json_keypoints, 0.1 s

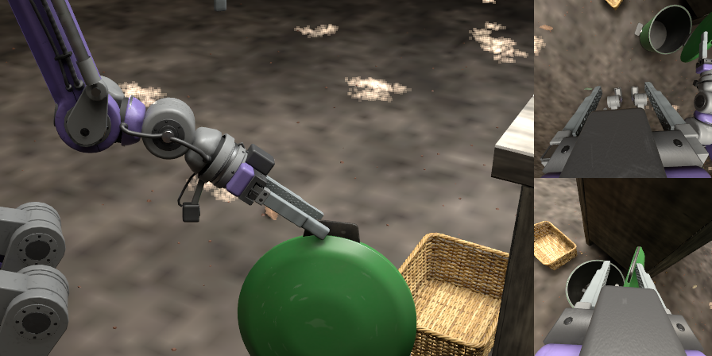R 537 -327 600, 78 -25 -57, -18 -97 18, 47. L 468 2 827, 0 0 -100, 0 -100 0, 80. Camera 231 -1235 1204, 22 84 -49, 97 -25 0
{"right": {"points": [443.8, -297.1, 669.4, 543.3, -294.5, 594.4, 531.5, -359.4, 606.5]}, "left": {"points": [468.0, 1.6, 947.1, 468.1, -48.3, 827.1, 468.1, 51.7, 827.1]}}

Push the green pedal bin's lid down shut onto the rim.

{"right": {"points": [464.1, -259.1, 652.9, 559.9, -256.7, 573.3, 555.0, -320.3, 593.7]}, "left": {"points": [468.1, 1.7, 947.0, 468.2, -48.3, 827.0, 468.2, 51.7, 827.0]}}
